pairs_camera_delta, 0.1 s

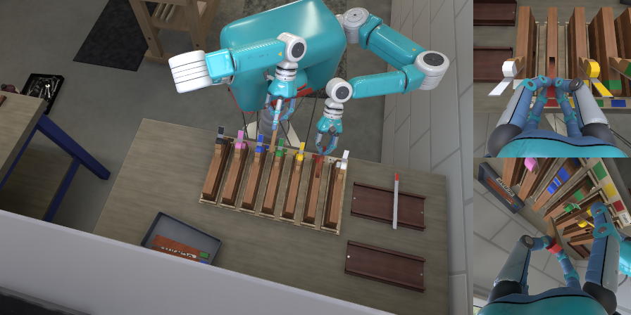R 130 -127 974, -9 84 53, 97 20 -16, 5, tips 0 -9 122, 75 0 122, 0 10 122, -75 0 122. L 300 -23 1074, -11 89 44, -84 15 -52, 5, tips 0 9 123, 10 0 123, 0 -9 123, -9 0 123. Base. Camera 1126, -7 -43 -90

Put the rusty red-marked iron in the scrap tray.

R: position x=+0 y=+0 z=+0 grip=-5 thumb thumb_x=+0 thumb_y=+30 thumb_z=-27 index index_x=+1 index_y=+0 index_z=+0 middle middle_x=+0 middle_y=-41 middle_z=-46 ring ring_x=+0 ring_y=+0 ring_z=+0 | L: position x=+1 y=-8 z=-3 grip=-5 thumb thumb_x=+0 thumb_y=-8 thumb_z=-4 index index_x=-10 index_y=+0 index_z=-6 middle middle_x=+0 middle_y=+11 middle_z=-6 ring ring_x=+9 ring_y=+0 ring_z=-6
